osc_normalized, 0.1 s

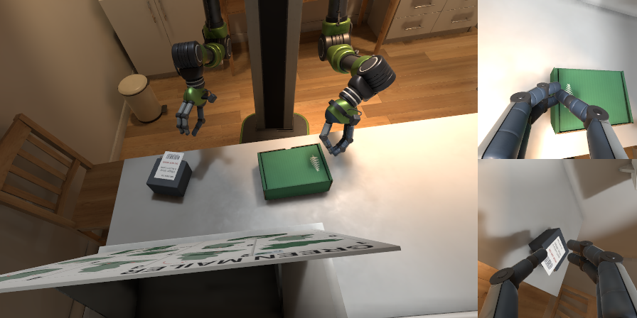R 569 -253 181, 80 -17 -57, 50 -33 80, 30, tips 0 -24 145, 12 23 146, -12 23 147. L 611 207 147, 55 -9 -83, 10 -98 17, 0, tips 0 5 144, 12 -3 146, -12 -3 146. Base. Camera 1078 48 806, -53 -16 -83, -11 99 -12

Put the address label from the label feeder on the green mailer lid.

[-0.039, -0.099, -0.011, -0.068, -0.027, 0.074, 0.52, 0.000, 0.000, 0.000, 0.000, 0.000, 0.000, 0.000, 0.000, 0.000, 0.000, 0.000, 0.000, -0.005, 0.006, -0.003, 1.00, 0.000, 0.000, 0.000, 0.000, 0.000, 0.000, 0.000, 0.000, 0.000, 0.000, 0.000, 0.000]
